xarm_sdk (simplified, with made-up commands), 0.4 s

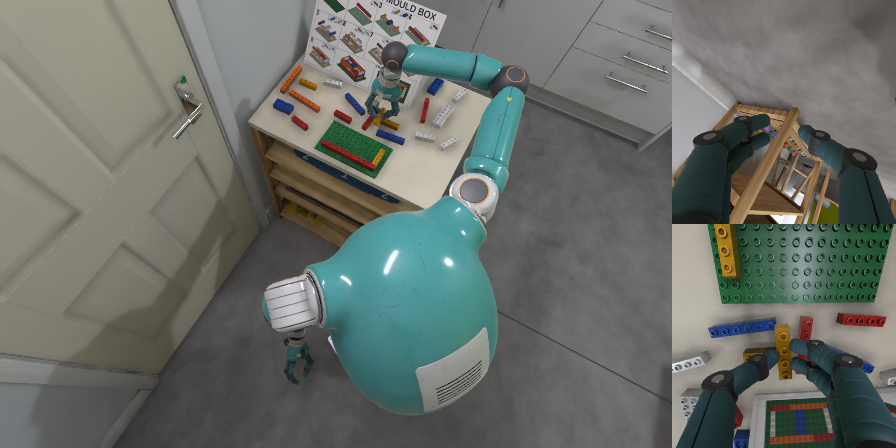R 536 -274 832, 3 3 -100, 83 55 4, 9, tips 0 -13 144, 12 13 146, -12 13 146. L 7 320 234, -68 31 -66, 1 -90 -43, 30, tips 0 24 146, 12 -23 147, -12 -23 147. Base. Camera -109 263 1828, 35 -21 -91, -48 -88 2
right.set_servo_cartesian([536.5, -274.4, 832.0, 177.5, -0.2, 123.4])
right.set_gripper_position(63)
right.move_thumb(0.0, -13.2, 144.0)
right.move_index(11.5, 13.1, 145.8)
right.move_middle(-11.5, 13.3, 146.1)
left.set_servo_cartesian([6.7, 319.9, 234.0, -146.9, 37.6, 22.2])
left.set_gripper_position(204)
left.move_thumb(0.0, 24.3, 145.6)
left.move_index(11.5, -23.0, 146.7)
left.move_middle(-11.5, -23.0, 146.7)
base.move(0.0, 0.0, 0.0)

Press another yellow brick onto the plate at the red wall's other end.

right.set_servo_cartesian([559.2, -171.5, 831.6, 176.9, -0.2, 121.4])
right.set_gripper_position(0)
right.move_thumb(0.0, 10.4, 131.5)
right.move_index(11.5, -6.8, 136.4)
right.move_middle(-11.5, -6.6, 136.7)
left.set_servo_cartesian([6.8, 320.2, 233.9, -146.9, 37.6, 22.2])
left.set_gripper_position(202)
left.move_thumb(0.0, 24.3, 144.9)
left.move_index(11.5, -23.0, 146.2)
left.move_middle(-11.5, -23.0, 146.2)
